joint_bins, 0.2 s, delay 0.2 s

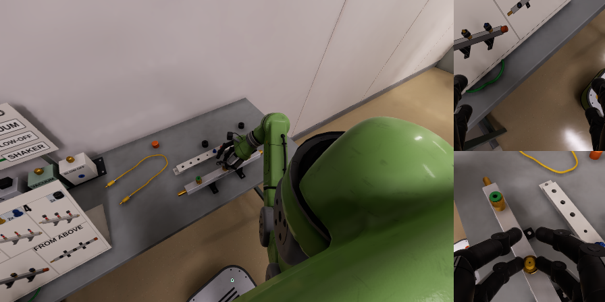R joints 41 -30 75 64 100 -141 62, 445 -292 134, 37 57 -73, 84 -54 0, 13, tips 18 -15 147, 18 14 146, -18 13 147, -18 -13 146. L joints 67 -30 69 71 100 -147 46, 347 431 109, 50 -35 -79, -73 -66 -18, 126, tips 18 74 147, 18 -74 147, -18 -74 147, -18 74 147. Torso joints 787. Base. Head -37 52. Camera 92 -45 747, 49 -37 -79, -60 -80 0

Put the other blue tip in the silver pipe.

128 128 128 128 128 128 128 47 128 128 128 128 129 128 128 128 128 128 128 128 128 128 128 128 128 128 128 255 128 128 128 128 128 128 128 128 128 128 128 128 128 128 128 128 128 128
